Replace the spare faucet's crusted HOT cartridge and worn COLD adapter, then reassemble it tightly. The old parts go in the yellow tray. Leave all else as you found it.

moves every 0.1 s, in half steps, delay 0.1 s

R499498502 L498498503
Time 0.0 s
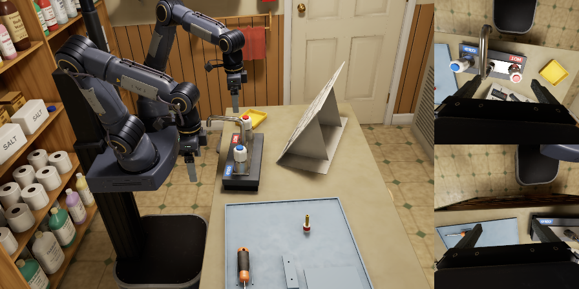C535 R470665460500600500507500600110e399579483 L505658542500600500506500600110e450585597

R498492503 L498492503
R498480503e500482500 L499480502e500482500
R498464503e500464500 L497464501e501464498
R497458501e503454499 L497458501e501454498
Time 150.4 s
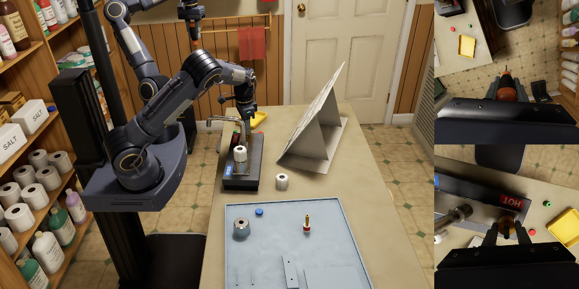C535 R513694550500600500459500591037e482601487 L466625643500600499410501543029e394586618

R497498498500380500500
R497498498500378500500e525530478
R497498498500378500500
R497498498500378500500
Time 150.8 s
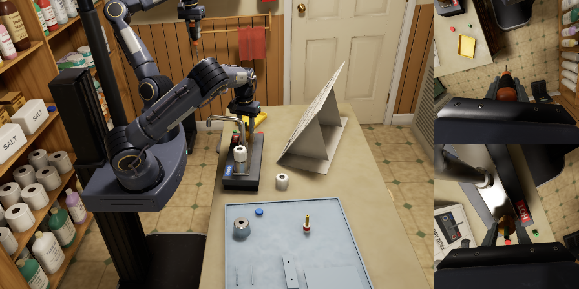C535 R513694550500600500404500529037e487606482 L466625643500600499410501543029e394586618

R496498500499380502500
R496498500499380502500
R496498500500378500500e518532485
R496498500502378501500
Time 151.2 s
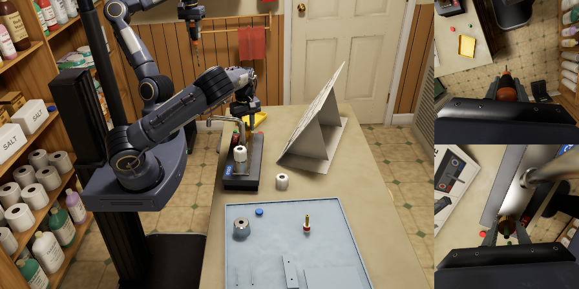C535 R513694550500600500415500447037e490611480 L466625643500600499410501543029e394586618

R496498500502380501500
R497498498502380501500
R495498497500378500500e515528490
R495498497500380500500
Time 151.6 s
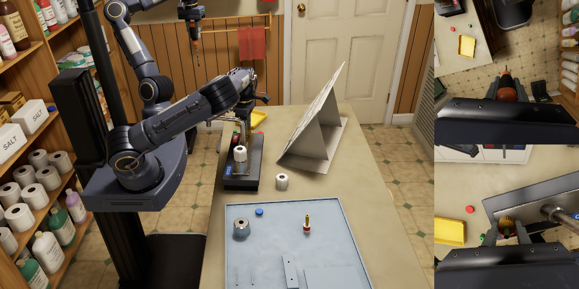C535 R513694550500600500484500401037e493616477 L466625643500600499410501543029e394586618

R495498497499376502500
R495498497499378502500e510528495
R495498497499380502500
R495498497499418502500
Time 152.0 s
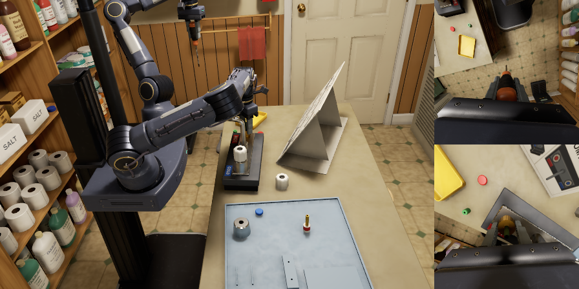C535 R513694551500600500564500423037e495621475 L466625643500600499410501543029e394586618

R495498497500462500500
hold
hold
R497498498500500500500
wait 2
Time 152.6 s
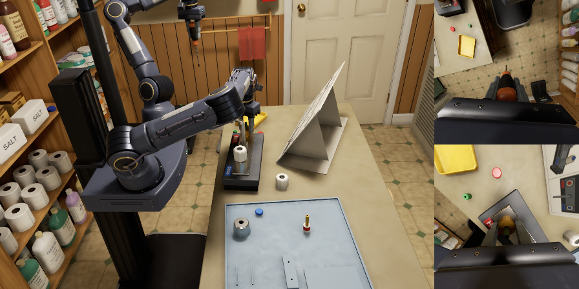C535 R513694551501600500577500436037e495622475 L466625642500600499410501543029e394586618

hold
R498498499500500500500
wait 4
R498498499500500500510
R498498499500500500509
hold
hold
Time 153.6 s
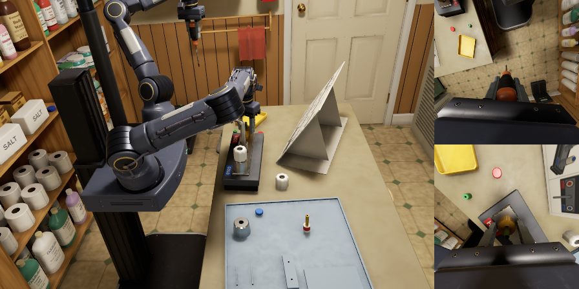C535 R513694551501600500577500436047e495622475 L466625643500600499410501543029e394586618

R498498496500524500500
R496498495499568502500
R495498497499604502500e493482508
R496498500500618500500
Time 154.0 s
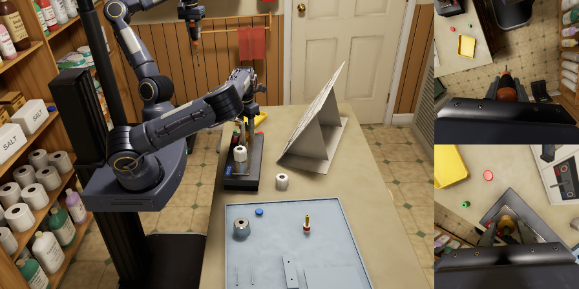C535 R513694550500600500545500411046e494620476 L466625642500600499410501543029e394586618

R497498498500622500500
R498498496500624500500e489476510
R497498498500622500500
R498498499500620500500
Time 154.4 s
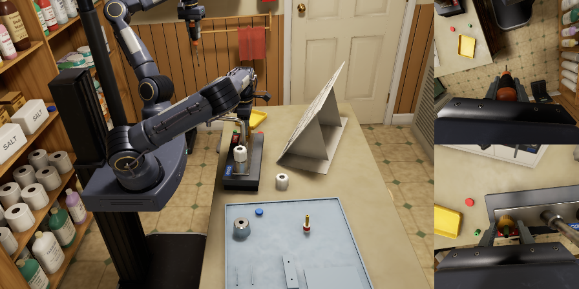C535 R513694550499600500461500408046e492615478 L466625643500600499410501543029e394586618

R498498499498622499500e487476513
R498498499498622499500
R498500499500620500500
R498498499500620500500
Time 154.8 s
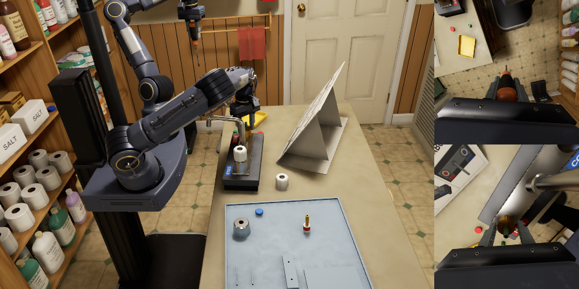C535 R513694551500600500405500469046e489609481 L466625643500600499410501543029e394586618

R497498498500620500500e485476514
R497498498500620500500
R499498497500620500500
R498498499500620500500
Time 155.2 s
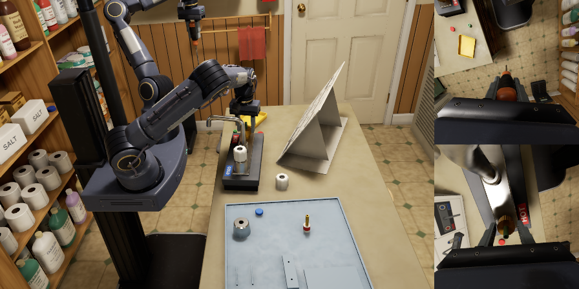C535 R513694550499600500414500551046e485604484 L466625642500600499410501543029e394586618

R498498499500624500500e480478521
R497498498500622500500
R498498496500622500500
R498498499501618498500
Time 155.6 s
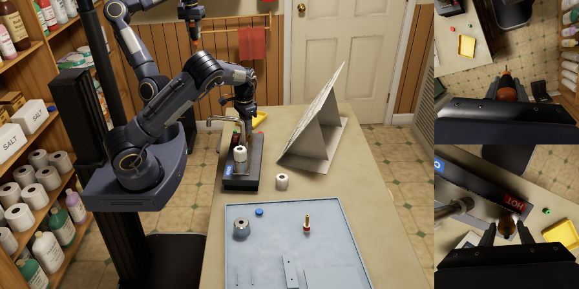C535 R513694550500600500483500599046e481599488 L466625642500600499410501543029e394586618

R498498499500622500500e477482526
R498498499500620500500
R498498499500620500500
R497498498500620500500
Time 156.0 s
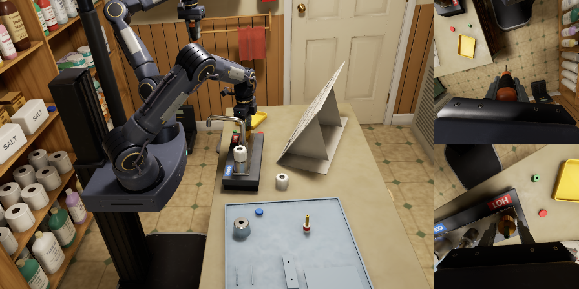C535 R513694551500600500564500577046e475595494 L466625643500600499410501543029e394586618

R498500496500620500500e478486529
R499500497498620499500
R498498499498598499500
R497498501500556500500
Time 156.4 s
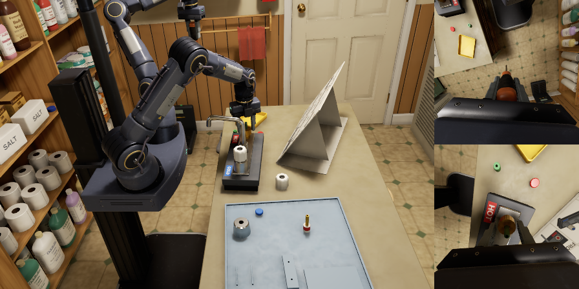C535 R513694551500600499600500507046e470592500 L466625642500600499410501543029e394586618

R497498498
hold
hold
R498498499500500500460
